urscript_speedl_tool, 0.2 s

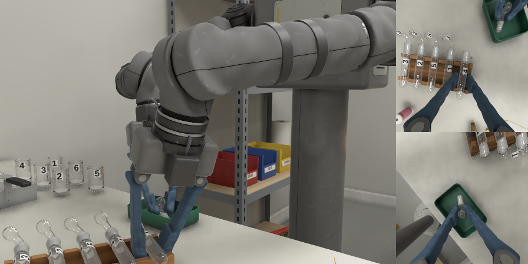R -71 242 694, 9 97 -24, -93 0 -35, 9. L -64 227 496, -24 95 17, 90 16 40, 16. Camera 267, 0 14 99, 100 1 0

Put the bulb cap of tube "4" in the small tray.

speedl(in_tool([0.000, 0.000, 0.000, 0.00, 0.00, 0.00]), a=5) # right
rq_move(206) # right
speedl(in_tool([-0.001, 0.001, 0.002, 0.00, -0.01, 0.00]), a=5) # left
rq_move(202) # left
